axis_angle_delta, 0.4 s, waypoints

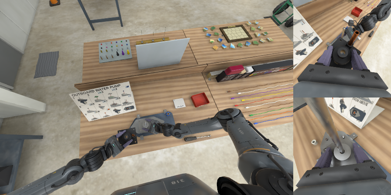R 322 -24 81, 39 65 -65, 86 -51 0, 67. L 249 106 272, 37 -67 -64, -88 -48 0, 59. Base. Head -12 69. Camera 215 -11 967, 36 -7 -93, -20 -98 0

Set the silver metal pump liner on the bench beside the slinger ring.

right position: 0.0 0.0 0.0; rotation: -0.83 -0.54 0.12 0.1; gripper: 4.2
left position: 0.0 0.0 0.1; rotation: -0.17 0.49 0.85 0.1; gripper: 4.9
base: 0.0 0.0 0.0
